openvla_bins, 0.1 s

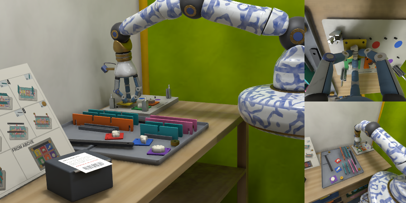R -87 -11 1913, 11 95 29, 82 -25 52, 18, tips 0 -16 146, 16 8 146, -15 8 147. Base. Camera 1286, -4 -97 -24

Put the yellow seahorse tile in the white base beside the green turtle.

127 131 128 128 128 128 6 128 128 128 128 128 128 128 128 128 128 128 128
